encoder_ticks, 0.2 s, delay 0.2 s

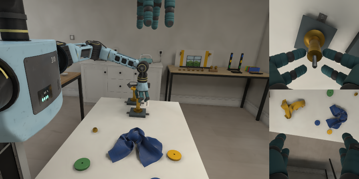R joints 156 22 -119 77 147 -107 -42, 396 -112 502, 0 0 -100, 0 100 0, 112, tips 19 -66 131, 19 66 131, -19 66 131, -19 -66 131. L joints 102 75 -118 91 -87 74 115, 457 447 78, 0 0 -100, -18 98 0, 27, tips 19 22 109, 19 -21 109, -19 -21 109, -19 22 109. Torso joints 690. Base. Camera 331 -474 475, 8 94 -32, 100 -8 3
3822,2293,694,2923,3723,835,1567,112,19,-66,131,19,66,131,-19,66,131,-19,-66,131,3208,2901,706,3085,1056,2886,3362,27,19,22,109,19,-21,109,-19,-21,109,-19,22,109,690,0,0,2048

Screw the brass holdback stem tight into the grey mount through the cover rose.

3822,2293,694,2924,3723,836,1567,112,19,-66,131,19,66,131,-19,66,131,-19,-66,131,3223,2930,692,3090,1053,2888,3938,27,19,22,109,19,-22,108,-19,-21,109,-19,22,109,690,0,0,2048
